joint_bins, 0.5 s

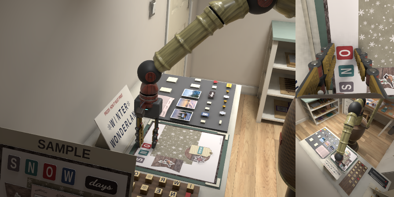R joints -22 44 27 63 0 47 112, 694 262 24, 0 -1 -100, -100 1 0, 39. Torso joints 231. Base. Camera 415 1258 729, 24 -86 -45, -96 -29 4

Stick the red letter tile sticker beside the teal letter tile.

128 125 128 131 131 131 126 25 128 128 128 128
